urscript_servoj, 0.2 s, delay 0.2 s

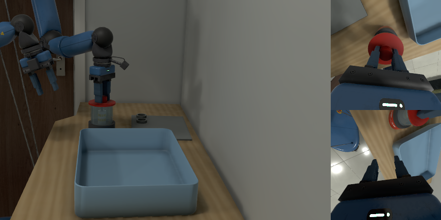R joints -20 -21 135 0 -94 93, 348 -117 223, 32 12 -94, 90 27 34, 46. L joints -24 13 93 0 -106 -166, 477 40 173, 1 0 -100, -17 -99 0, 35. Torso joints 825. Base. Camera 1175 -1358 561, -30 92 -26, 95 32 5
servoj([-0.3502, -0.3676, 2.3588, 0.0025, -1.6407, 1.6256]) # right
rq_move(130) # right
servoj([-0.4194, 0.2283, 1.6226, -0.0062, -1.8466, -2.8948]) # left
rq_move(159) # left
set_torso([0.825])
set_base([0.000, 0.000, 0.0000])

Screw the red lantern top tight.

servoj([-0.4199, 0.2246, 1.6228, -0.0058, -1.8433, -2.9341]) # left
rq_move(121) # left
set_base([0.000, 0.000, -0.0002])
